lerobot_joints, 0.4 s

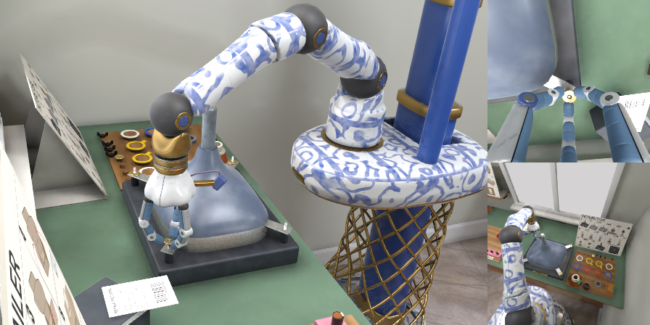R joints -29 56 -11 61 11 64 -32, 613 243 91, 0 0 -100, 64 77 0, 18, tips 0 -16 147, 15 9 146, -15 9 146. Torso joints 495. Base. Camera 868 1086 711, -38 -81 -46, -92 39 8
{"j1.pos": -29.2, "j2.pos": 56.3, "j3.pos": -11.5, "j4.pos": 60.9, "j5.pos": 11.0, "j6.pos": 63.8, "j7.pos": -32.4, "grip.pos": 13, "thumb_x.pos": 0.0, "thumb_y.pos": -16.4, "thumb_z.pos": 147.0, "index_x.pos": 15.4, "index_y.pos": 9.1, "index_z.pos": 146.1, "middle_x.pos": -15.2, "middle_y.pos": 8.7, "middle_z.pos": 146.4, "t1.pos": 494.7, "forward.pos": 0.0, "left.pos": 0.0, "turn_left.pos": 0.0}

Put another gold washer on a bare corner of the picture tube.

{"j1.pos": -29.0, "j2.pos": 56.8, "j3.pos": -11.4, "j4.pos": 60.0, "j5.pos": 10.9, "j6.pos": 64.1, "j7.pos": -32.4, "grip.pos": 3, "thumb_x.pos": 0.0, "thumb_y.pos": -11.3, "thumb_z.pos": 144.8, "index_x.pos": 9.4, "index_y.pos": 5.1, "index_z.pos": 143.0, "middle_x.pos": -9.9, "middle_y.pos": 5.9, "middle_z.pos": 144.5, "t1.pos": 494.7, "forward.pos": -0.2, "left.pos": -0.1, "turn_left.pos": 0.0}
